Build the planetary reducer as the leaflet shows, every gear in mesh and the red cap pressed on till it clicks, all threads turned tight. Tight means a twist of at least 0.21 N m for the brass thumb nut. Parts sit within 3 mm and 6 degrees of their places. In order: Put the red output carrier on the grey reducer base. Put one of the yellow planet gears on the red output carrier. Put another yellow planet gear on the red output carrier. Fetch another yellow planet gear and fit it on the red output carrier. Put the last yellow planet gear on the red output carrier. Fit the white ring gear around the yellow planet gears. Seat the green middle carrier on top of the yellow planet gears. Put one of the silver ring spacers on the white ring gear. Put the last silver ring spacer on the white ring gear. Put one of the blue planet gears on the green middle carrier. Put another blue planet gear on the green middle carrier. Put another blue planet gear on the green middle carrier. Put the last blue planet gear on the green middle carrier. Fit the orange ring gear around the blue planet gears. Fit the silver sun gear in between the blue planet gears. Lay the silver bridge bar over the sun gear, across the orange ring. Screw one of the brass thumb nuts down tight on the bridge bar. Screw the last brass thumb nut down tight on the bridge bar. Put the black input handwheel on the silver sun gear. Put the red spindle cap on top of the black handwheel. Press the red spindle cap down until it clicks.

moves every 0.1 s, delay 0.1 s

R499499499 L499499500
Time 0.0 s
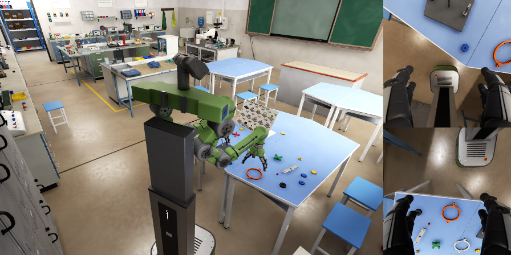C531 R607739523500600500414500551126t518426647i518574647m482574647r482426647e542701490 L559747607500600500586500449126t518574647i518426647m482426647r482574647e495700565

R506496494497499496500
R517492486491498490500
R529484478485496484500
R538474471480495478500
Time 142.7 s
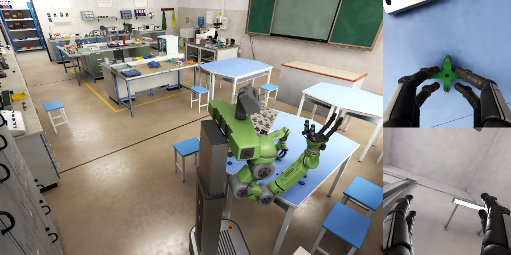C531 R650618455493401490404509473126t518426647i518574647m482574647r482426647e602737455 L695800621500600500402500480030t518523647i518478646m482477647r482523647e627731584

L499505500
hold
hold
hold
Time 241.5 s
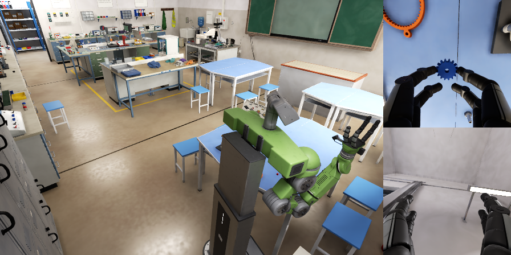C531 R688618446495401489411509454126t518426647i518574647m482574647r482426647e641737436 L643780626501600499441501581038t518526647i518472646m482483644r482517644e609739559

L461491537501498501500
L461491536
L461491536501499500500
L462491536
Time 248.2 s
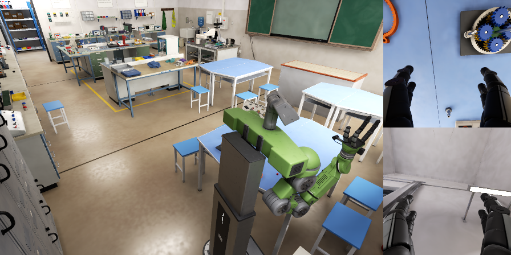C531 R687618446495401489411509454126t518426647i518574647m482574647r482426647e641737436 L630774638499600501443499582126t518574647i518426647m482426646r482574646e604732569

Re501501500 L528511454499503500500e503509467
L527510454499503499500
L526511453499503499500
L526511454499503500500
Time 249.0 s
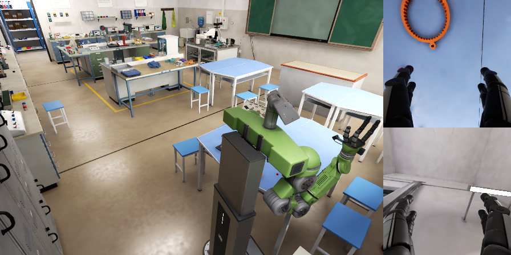C531 R688618445495401489411509454126t518426647i518574647m482574647r482426647e641737436 L653783600499600501450499587126t518574647i518426647m482426646r482574646e606742544

L525510456499502499500
L520508464499502499500
L514505475
L507502488
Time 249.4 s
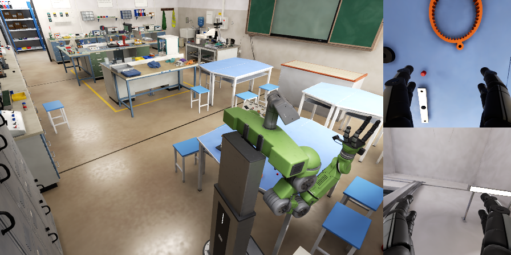C531 R688618445495401489412509454126t518426647i518574647m482574647r482426647e641737436 L663787583499600500452499588126t518574647i518426647m482426646r482574646e606746537

L502501496
hold
hold
hold
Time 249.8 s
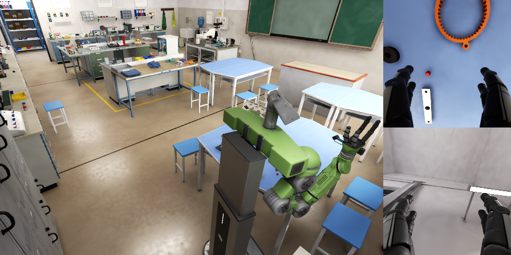C531 R688618445495401489411509454126t518426647i518574647m482574647r482426647e641737436 L664788581500600500453500588126t518574647i518426647m482426646r482574646e606747536

hold
L499499500
L499499501
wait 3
B497499505
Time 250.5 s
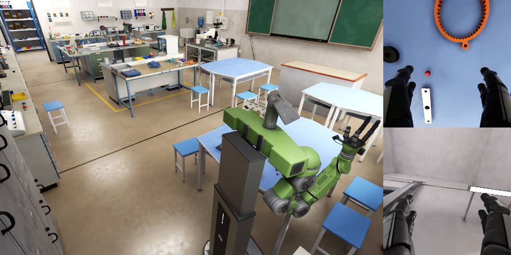C531 R688618445495401489411509454126t518426647i518574647m482574647r482426647e641737436 L664787581500600500453500588126t518574647i518426647m482426646r482574646e606747536

B489497519
B478494537
L496498498 B469491551
B465490557
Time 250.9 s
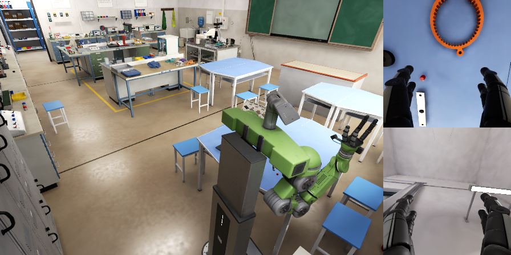C531 R687618449497401489414509450126t518426647i518574647m482574647r482426647e639737436 L655788583499600499448500585126t518574647i518426647m482426646r482574646e599747534

B468491554
B476493541
B487496522
hold
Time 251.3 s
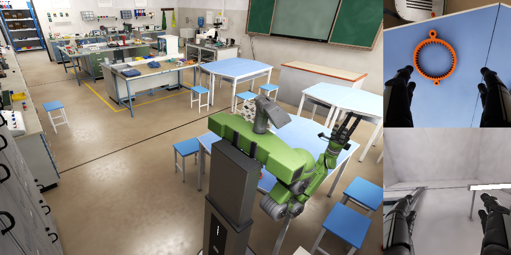C531 R674617452497401488423510438126t518426647i518574647m482574647r482426647e633737435 L625787581501600500436501577126t518574647i518426647m482426646r482574646e579747526

hold
hold
hold
hold
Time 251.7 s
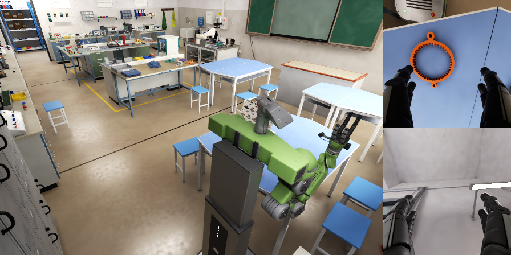C531 R678618455498401488423509437126t518426647i518574647m482574647r482426647e633737435 L625788582500600499435500576126t518574647i518426647m482426646r482574646e578747525

hold
hold
hold
hold
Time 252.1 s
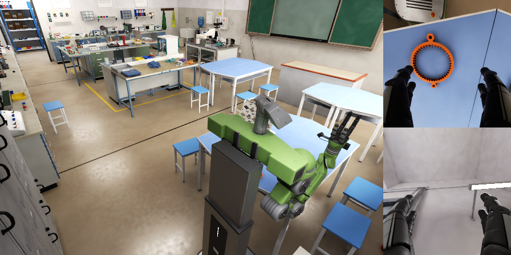C531 R676618453498401488423509437126t518426647i518574647m482574647r482426647e633737435 L624787582500600500435500576126t518574647i518426647m482426646r482574646e577747525

hold
L502502494
L505506488
L509510482500499500500
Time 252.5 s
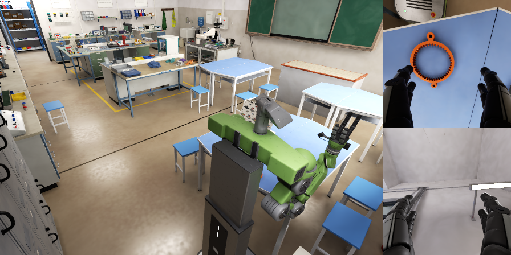C531 R677618454498401488423509437126t518426647i518574647m482574647r482426647e633737435 L625788581500600500435500576126t518574647i518426647m482426646r482574646e577747525

L512512479500498500500
L511511481
L507508487
L503503493
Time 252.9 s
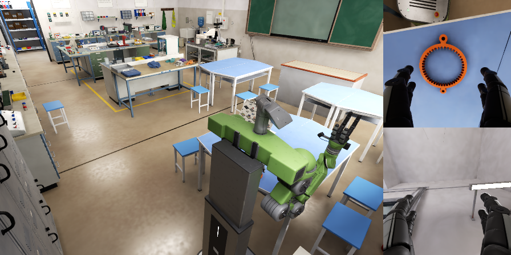C531 R676618454498401488423509437126t518426647i518574647m482574647r482426647e633737435 L629793574500600500434500575126t518574647i518426647m482426646r482574646e577750521

hold
hold
hold
L500514500
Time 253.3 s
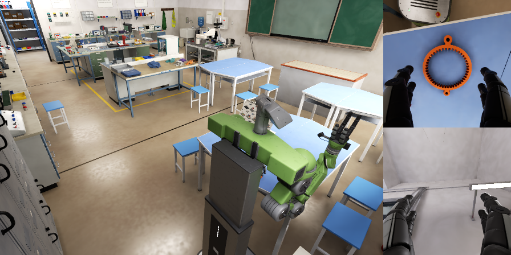C531 R676618454498401488423509437126t518426647i518574647m482574647r482426647e633737435 L630794572500600500434500575126t518574647i518426647m482426646r482574646e577751521

L500526500501499500500
L500523499
L499513499
L499508499
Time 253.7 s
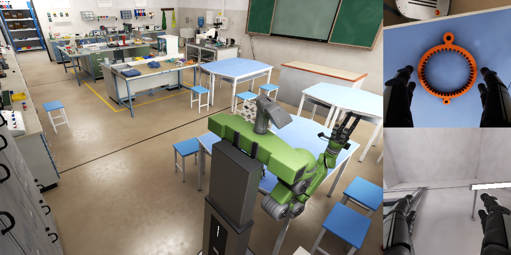C531 R677618454498401488423509437126t518426647i518574647m482574647r482426647e633737435 L631802572500600500433499574126t518574647i518426647m482426646r482574646e576754520

L499507500
L499506500
L499504500
L499502499
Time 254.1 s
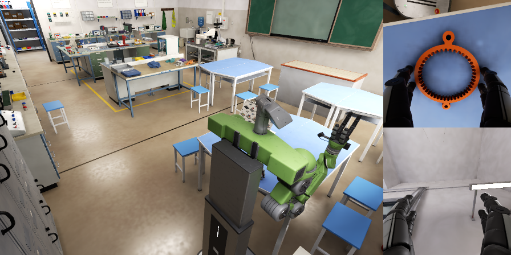C531 R676618454498401488423509437126t518426647i518574647m482574647r482426647e633737435 L630805572500600500433499574126t518574647i518426647m482426646r482574646e575755520

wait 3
Lt500497500i500503500m500503500r500497500
Lt500495500i500505500m500505500r500495500
Lm500505500r500495500
Lt500496500i500504500m500505500r500495500
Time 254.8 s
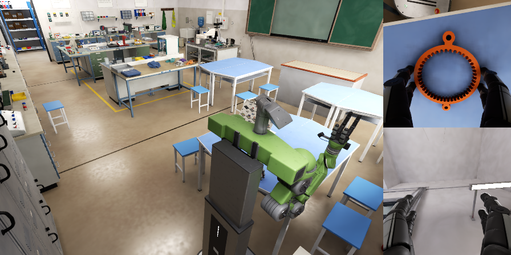C531 R676618454498401488423509437126t518426647i518574647m482574647r482426647e633737435 L630805572500600500433500574126t518571647i518428647m482429647r482571647e575755519

Lt500501500i500501501m500501501r500499501
Lt500492503i500515504m500515504r500485504
Lt500481504i500531505m500531505r500470505
Lt500473504i500541504m500541503r500459503
Li500540503
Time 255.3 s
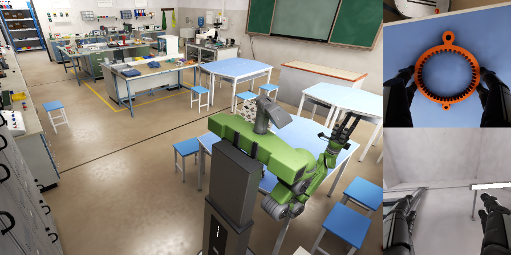C531 R676618454498401488423509437126t518426647i518574647m482574647r482426647e633737435 L630805572500600500433500574120t518568648i518432647m482433647r482567648e575755519

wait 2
L499495500r500461502
L499488500
L499479502500498499500
L497473506500495499500
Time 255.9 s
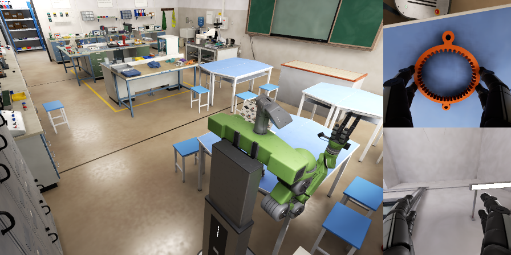C531 R676618454498401488423509437126t518426647i518574647m482574647r482426647e633737435 L630802572500600500433500574120t519568648i518432647m482433647r482566648e575754520

L493470519500490500500
L488470532500486501500
L485473542500482500500
L483475545500479500500
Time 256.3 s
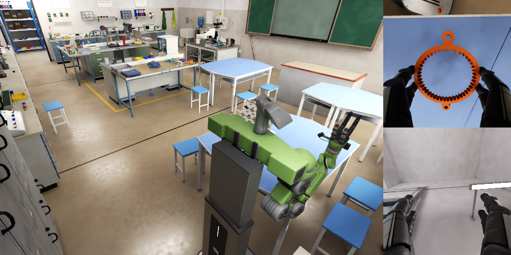C531 R676618454498401488423509437126t518426647i518574647m482574647r482426647e633737435 L627790582500600500422500562120t519568648i518432647m482433647r482566648e578750524

L483475546500477500500
L483474546500475500500
L483474545500474501500
L482475545500473501500
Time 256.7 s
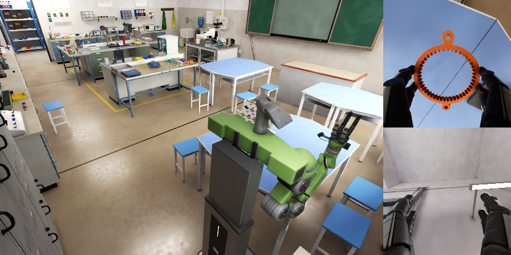C531 R676618454498401488423509437126t518426647i518574647m482574647r482426647e633737435 L620780602501600500405501531120t519568648i518432647m482433647r482566648e582744537

L479479546501473500500
L476484546501472500500
L472491544501473500500
L469497544501474500500
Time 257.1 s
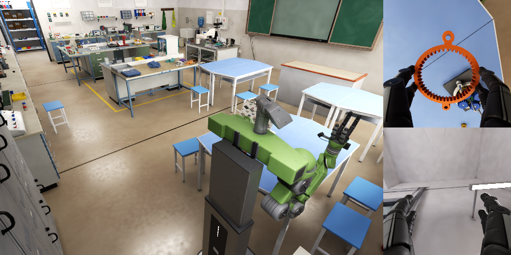C531 R676618454498401488423509437126t518426647i518574647m482574647r482426647e633737435 L611772621500600499400500491120t519568648i518432647m482433647r482566648e583736553

L467500543501475500500
L467500543501476500500
L467501542502478500500
L468504541502480500500
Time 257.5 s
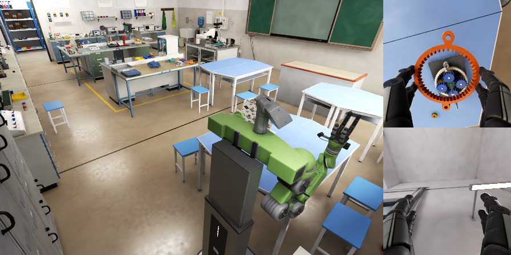C531 R676618454498401488423509437126t518426647i518574647m482574647r482426647e633737435 L597773640500600499410500457120t519568648i518432647m482433647r482566648e579732567

L474512534502483500500
L480519525502486500500
L490520513502492500500
L497515504502497500500
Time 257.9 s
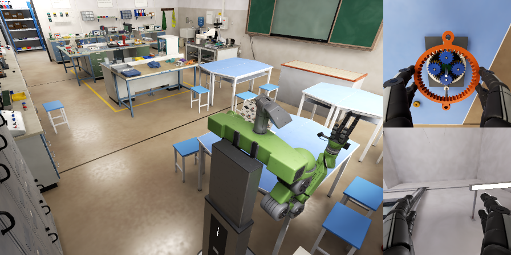C531 R676618454498401488423509437126t518426647i518574647m482574647r482426647e633737435 L587779654500600499423499437120t519568648i518432647m482433647r482566648e575725578

L501509498
Le500495499
Le501492500
Le501491501
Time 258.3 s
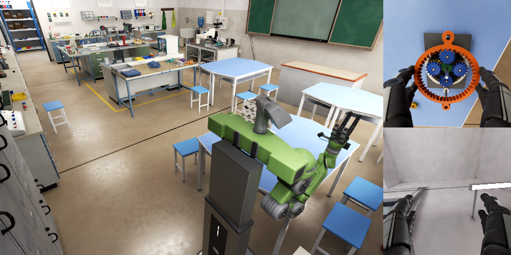C531 R676618454498401488423509437126t518426647i518574647m482574647r482426647e633737435 L587782654500600500423500436120t519568648i518432647m482433647r482566648e574725578

L500499499
Le500490502
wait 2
L500500499499500500500
L499502499i501541503m501539502r501462502
L499504499
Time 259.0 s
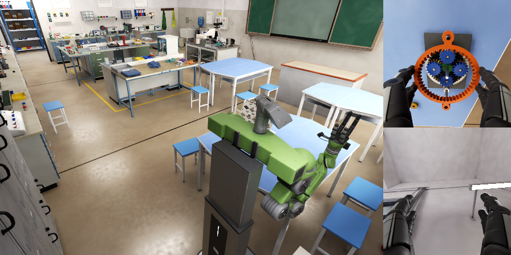C531 R676618454498401488423509437126t518426647i518574647m482574647r482426647e633737435 L587783654500600500423500436120t519568648i518432647m482433647r482566648e575725578

L499505498
L500505498
L500504498
L500502499
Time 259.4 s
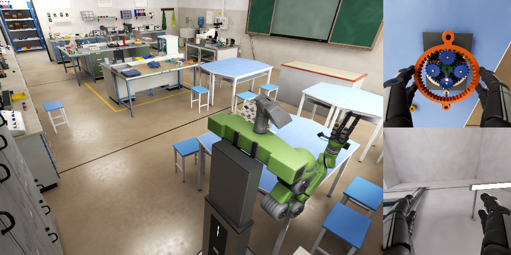C531 R676618454498401488423509437126t518426647i518574647m482574647r482426647e633737435 L587785654500600499423499436120t519568648i518432647m482433647r482566648e574725578

hold
Lt499475503i501541503m501539502r501462502
Li501541503m501539502r501462502
Li501541503m501539502r501462502
Li501541503m501539502r501462502
L500498497i501541503m501539502r501462502
Li501541503m501539502r501462502
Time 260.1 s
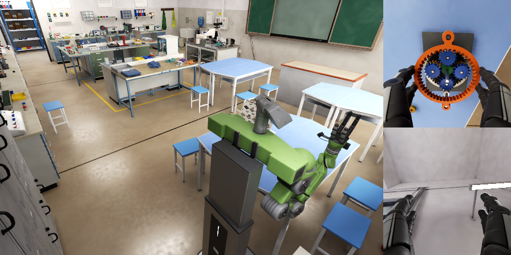C531 R676618454498401488423509437126t518426647i518574647m482574647r482426647e633737435 L587786654500600500423500436120t518568648i518432647m482433647r482566648e574725578

Li501541503m501539502r501462502
Li501541503m501539502r501462502
Li501541503m501539502r501462502
Li501541503m501539502r501462502
L499502498i501541503m501539502r501462502
L499510498i501541503m501539502r501462502
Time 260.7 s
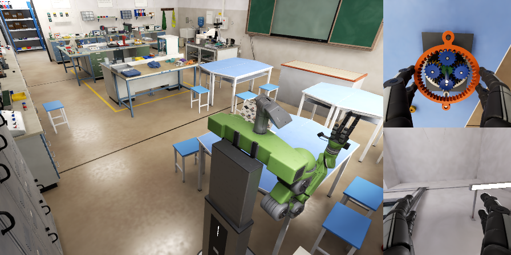C531 R676618454498401488423509437126t518426647i518574647m482574647r482426647e633737435 L587786654500600500423500436120t518568648i518432647m482433647r482566648e574725578

L500513498i501541503m501539502r501462502
L500511497i501540503m501539502r501462502
L500507498i501541503m501539502r501462502
L500505498i501541503m501539502r501462502
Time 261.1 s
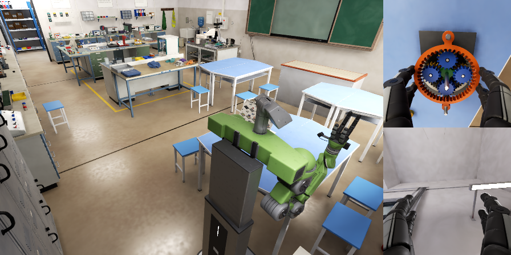C531 R676618454498401488423509437126t518426647i518574647m482574647r482426647e633737435 L587791654500600500423500436120t518568648i518432647m482433647r482566648e574725578

L500504498i501541503m501539502r501462502
L499504497i501541503m501539502r501462502
L499503498i501541503m501539502r501462502
L500502498i501541503m501539502r501462502
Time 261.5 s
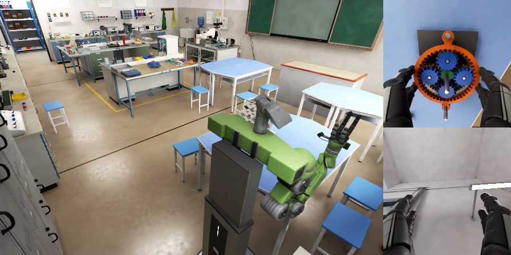C531 R676618454498401488423509437126t518426647i518574647m482574647r482426647e633737435 L587793654500600500423500436120t518568648i518432647m482433647r482566648e574725578

Li501541503m501539502r501462502
Li501541503m501539502r501462502
Li501541503m501539502r501462502
Lt499488503i501520504m501520504r501481504
Lt500499500i500500501m500500501r500500501
Lt500501500i500499500m500499500r500501500
Lt500501500i500499500m500499500r500501500
Lt500502500i500499500m500499500r500501500
Lr500502501
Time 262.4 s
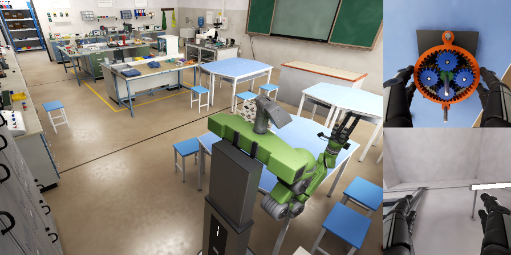C531 R676618454498401488423509437126t518426647i518574647m482574647r482426647e633737435 L587793654500600500423500436126t518570647i518429647m482430647r482569647e574725578

Li500500501m500499501
hold
Lr500499500
Lt500501500i500501500r500500499
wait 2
